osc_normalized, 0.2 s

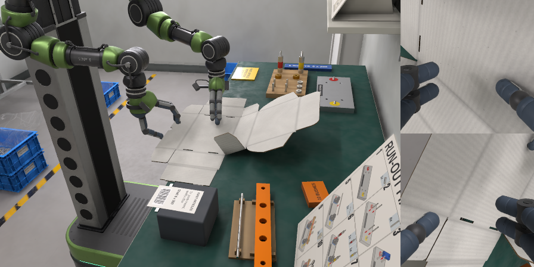R 354 -170 871, 49 29 -82, 62 54 56, 55, tips 0 -36 145, 12 35 146, -12 35 146. L 479 -36 841, 14 -65 -75, -16 73 -67, 55, tips 0 37 145, 12 -35 147, -12 -35 147. Base. Camera 780 -1059 1417, -29 81 -51, 95 30 -7

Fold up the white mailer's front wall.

[-0.180, 0.116, -0.177, 0.162, -0.139, -0.169, 0.13, 0.000, 0.000, 0.000, 0.000, 0.000, 0.000, 0.000, 0.000, 0.000, 0.000, 0.000, 0.000, 0.000, 0.000, 0.000, -0.28, 0.000, -0.004, 0.008, 0.000, 0.000, 0.000, 0.000, 0.000, 0.000, 0.000, 0.000, 0.000]
